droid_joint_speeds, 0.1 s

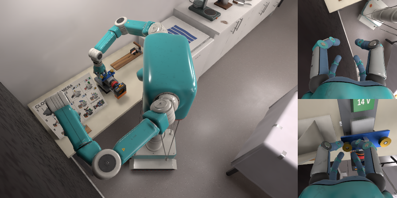R joints 56 52 -70 100 72 -80 -113, 434 -247 997, -2 0 -100, -99 14 2, 30, tips 0 -22 124, 22 0 123, 0 21 123, -22 0 123. L joints 75 68 -52 104 -82 104 -54, 442 300 1261, 0 0 -100, -29 -96 0, 53, tips 0 33 123, 33 0 123, 0 -33 123, -33 0 123. Torso joints 640. Base. Camera 136 676 2064, -4 -56 -83, -100 1 4

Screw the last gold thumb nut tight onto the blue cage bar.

[-0.02, -0.02, -0.01, -0.04, -0.02, 0.03, -0.02, 0.76, 0.000, 0.000, 0.000, 0.000, 0.000, 0.000, 0.000, 0.000, 0.000, 0.000, 0.000, 0.000, 0.00, 0.00, 0.00, 0.00, 0.00, 0.00, -0.01, 0.58, 0.000, 0.000, 0.000, 0.000, 0.000, 0.000, 0.000, 0.000, 0.000, 0.000, 0.000, 0.000, 0.000, 0.000, 0.000, 0.00]
